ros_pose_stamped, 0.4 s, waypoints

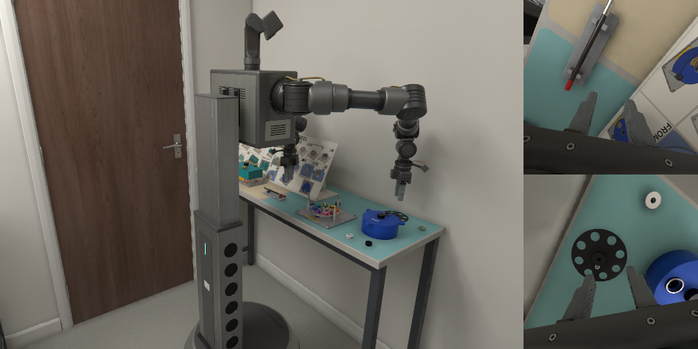R 558 -379 111, -1 0 -100, -69 -72 0, 44. L 353 109 91, -1 -1 -100, 93 38 -1, 39. Base. Camera -728 -1154 639, 56 77 -30, 81 -58 1
right_pose: {position: {x: 0.5584, y: -0.3786, z: 0.1108}, orientation: {x: 0.929, y: -0.371, z: -0.002, w: 0.001}}
right_gripper: {position: 0.0436}
left_pose: {position: {x: 0.3531, y: 0.1089, z: 0.0908}, orientation: {x: -0.558, y: -0.830, z: 0.004, w: 0.001}}
left_gripper: {position: 0.0386}
base: {forward: 0.0000, left: 0.0000, turn_left: 0.000}

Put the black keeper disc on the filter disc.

right_pose: {position: {x: 0.5548, y: -0.3822, z: 0.1117}, orientation: {x: 0.929, y: -0.371, z: -0.001, w: -0.001}}
left_pose: {position: {x: 0.3508, y: 0.1070, z: 0.0916}, orientation: {x: -0.558, y: -0.830, z: 0.002, w: 0.000}}
base: {forward: 0.0047, left: 0.0000, turn_left: 0.019}
